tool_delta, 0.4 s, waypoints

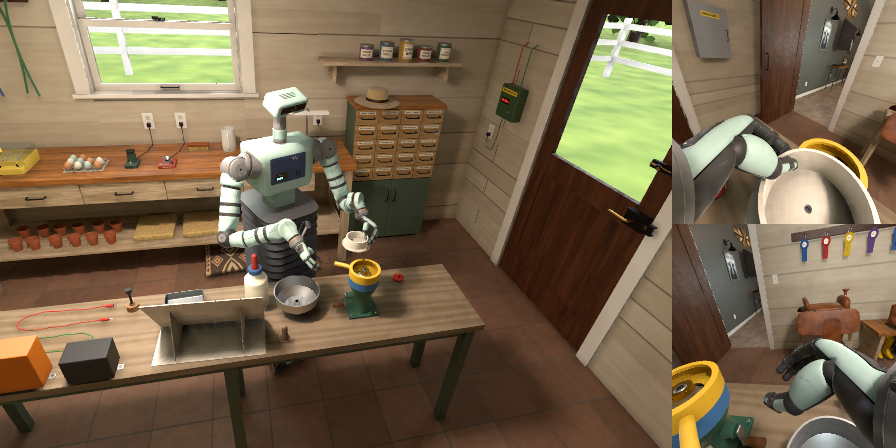R -13 1010 1262, 77 64 -2, -1 -2 -100, 28, tips 13 19 104, 18 60 105, 4 59 105. L 189 979 1394, -22 64 -73, -97 -3 26, 0, tips 12 -34 104, 16 -44 105, 3 -43 106. Base. Camera 1274, 3 54 84, 100 -5 0

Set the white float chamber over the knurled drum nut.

R489500491499501503500t500500500i500500500m500500500 L555452552503500497500t505472485i500516492m502511493 B500500500
